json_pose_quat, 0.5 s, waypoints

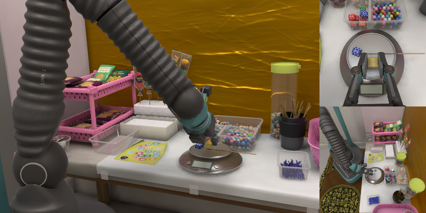R 510 24 78, 53 55 -64, 72 -69 0, 19. Camera 61 -821 418, 33 91 -24, 93 -35 -5
{"arm": {"position": [0.510, 0.024, 0.078], "rotation": [0.167, -0.834, -0.354, -0.390], "gripper": 0.019}}

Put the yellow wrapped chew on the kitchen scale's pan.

{"arm": {"position": [0.509, 0.023, 0.057], "rotation": [0.167, -0.834, -0.353, -0.389], "gripper": 0.031}}
